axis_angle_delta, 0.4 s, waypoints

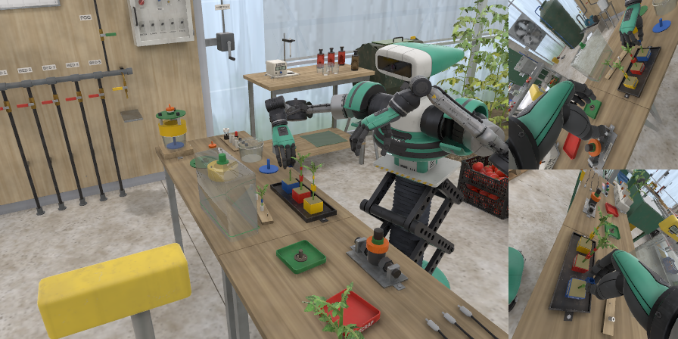R 476 -219 126, -9 2 -100, 52 86 -3, 5, tips 15 35 125, 22 57 126, 4 53 123, -12 78 121, -27 80 109. L 496 141 279, 7 -1 -100, -64 76 -5, 58, tips 15 -10 124, 21 -83 126, 4 -83 126, -12 -84 122, -28 -85 109. Base. Camera 1436 803 743, -56 -72 -42, -78 63 -5

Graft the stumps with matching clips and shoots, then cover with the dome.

right position: 0.0 -0.2 -0.5; rotation: 0.48 0.88 0.00 6.0; gripper: 0.0; thumb: 0.1 0.7 -0.2; index: 0.0 -0.4 -0.1; middle: 0.0 -0.2 -0.1; ring: 0.0 0.0 0.0; little: 0.0 0.0 0.0
left position: 0.0 0.0 0.0; gripper: 5.8; thumb: 0.0 0.0 0.0; index: 0.0 0.0 0.0; middle: 0.0 0.0 0.0; ring: 0.0 0.0 0.0; little: 0.0 -0.1 0.0
base: 0.0 0.0 0.0
